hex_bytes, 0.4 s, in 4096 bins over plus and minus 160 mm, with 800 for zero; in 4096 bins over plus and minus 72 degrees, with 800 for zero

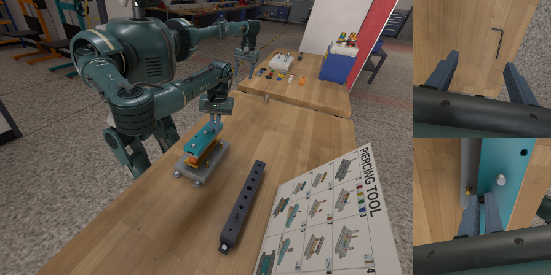R 53 412 601, 1 100 2, -99 1 13, 9. L 204 343 981, 0 100 1, -89 0 46, 65. Base. Camera 549, 4 61 79, 100 -6 0

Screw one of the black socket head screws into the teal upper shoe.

7FA8027F6802801D06FF4800800800800800800699800800800
